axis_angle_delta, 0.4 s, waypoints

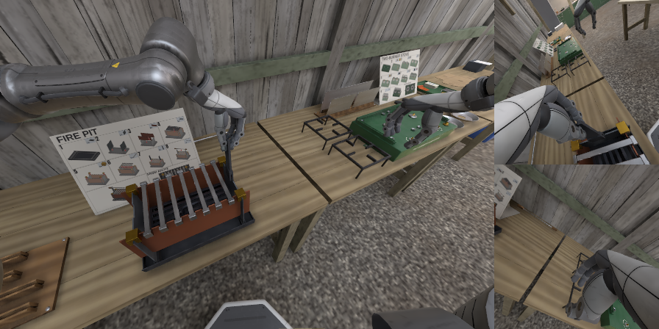R 496 -451 298, 0 0 -100, 97 26 0, 40, tips 14 23 134, 25 79 136, 7 79 135, -12 79 132. L 500 18 298, -11 11 -99, -52 84 15, 2, tips 16 -38 137, 25 -54 132, 6 -60 134, -11 -59 131. Base. Camera 135 -7 598, 69 -5 -72, -7 -100 0

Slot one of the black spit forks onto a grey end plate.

right position: 0.0 0.1 0.0; gripper: 4.0; thumb: 0.0 0.0 0.0; index: 0.0 0.1 0.0; middle: 0.0 0.0 0.0; ring: 0.0 0.0 0.0
left position: 0.2 -0.2 -1.2; rotation: 0.03 -0.11 0.99 2.3; gripper: 0.0; thumb: 0.2 -1.0 -0.3; index: -0.3 1.0 -0.5; middle: 0.0 0.2 -0.1; ring: 0.0 0.0 0.0
base: 0.0 0.0 0.0
